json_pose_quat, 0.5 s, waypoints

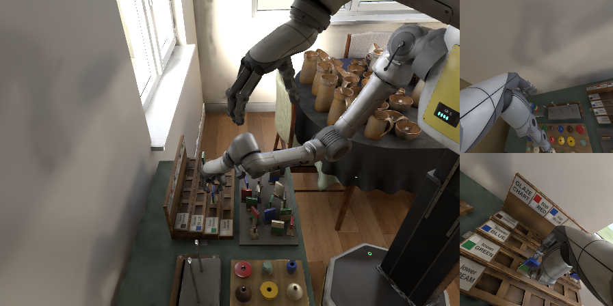R 664 -400 82, 3 -5 -100, 86 -51 5, 9, tips 16 33 134, 17 67 135, 7 48 72, -11 44 65. L 648 -89 599, 0 0 -100, -100 0 0, 104, tips 9 10 133, 25 -112 135, 6 -113 135, -11 -113 131. Base. Camera 898 336 888, -30 -71 -64, -91 41 -3
{"right": {"position": [0.664, -0.400, 0.082], "rotation": [0.029, 0.870, 0.493, 0.000], "gripper": 0.009, "thumb": [0.016, 0.033, 0.134], "index": [0.017, 0.067, 0.135], "middle": [0.007, 0.048, 0.072], "ring": [-0.011, 0.044, 0.065]}, "left": {"position": [0.648, -0.089, 0.599], "rotation": [0.000, 0.707, -0.707, -0.001], "gripper": 0.104, "thumb": [0.009, 0.010, 0.133], "index": [0.025, -0.112, 0.135], "middle": [0.006, -0.113, 0.135], "ring": [-0.011, -0.113, 0.131]}, "base": [0.000, 0.000, 0.000]}

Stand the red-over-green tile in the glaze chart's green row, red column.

{"right": {"position": [0.657, -0.390, 0.121], "rotation": [0.028, 0.860, 0.510, 0.001], "gripper": 0.007, "thumb": [0.016, 0.034, 0.134], "index": [0.017, 0.068, 0.135], "middle": [0.007, 0.048, 0.078], "ring": [-0.011, 0.044, 0.070]}}
